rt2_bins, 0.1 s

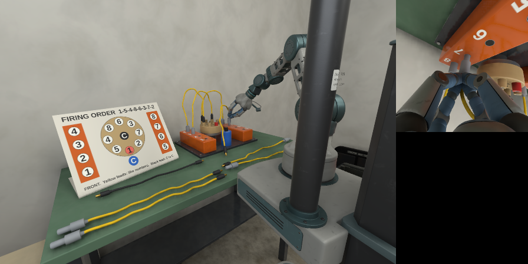R 670 -107 144, 55 39 -73, -21 92 34, 1, tips 0 -8 159, 7 0 160, 0 12 159, -13 0 159. Base. Camera -284 476 355, 90 -33 -27, -36 -93 -5

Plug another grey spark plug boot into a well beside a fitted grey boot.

0 128 128 125 128 128 128 255 128 127 129 129 128 131 128 130 131 127 128 130 128 128 128
